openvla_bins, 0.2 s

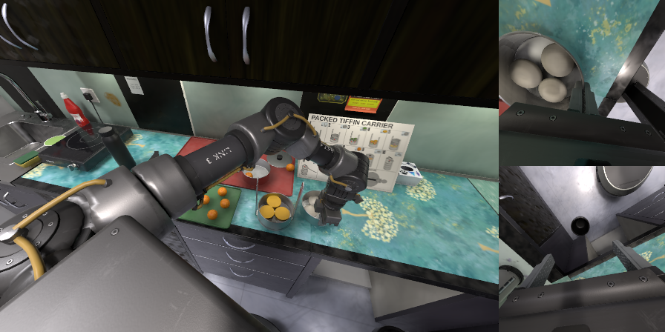R 605 313 152, 0 72 69, -84 -38 39, 110. L 267 207 672, 0 72 70, -14 69 -71, 3. Base. Head 33 44. Camera 657, 0 -72 -69

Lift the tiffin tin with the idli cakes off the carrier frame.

128 128 128 128 128 128 255 128 128 128 128 128 128 59 128 128 128 128 128
